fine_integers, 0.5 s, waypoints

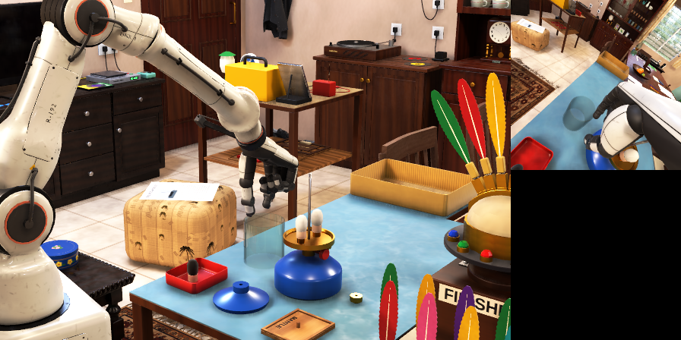R 674 124 961, -3 8 -100, 95 30 -1, 25, tips 21 34 176, 22 99 179, 9 61 105, -14 57 94, -30 56 85. Camera -313 -1223 1549, 56 77 -29, 81 -59 0
67364,12436,96051,-18073,-24727,-728,2461,2068,3440,17646,2165,9915,17857,883,6148,10528,-1392,5692,9397,-3033,5565,8454

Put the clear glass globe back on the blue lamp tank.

73358,18301,93237,-11823,-29011,-8,2413,2086,3498,17647,2147,9864,17848,890,6161,10518,-1400,5693,9363,-3002,5576,8452
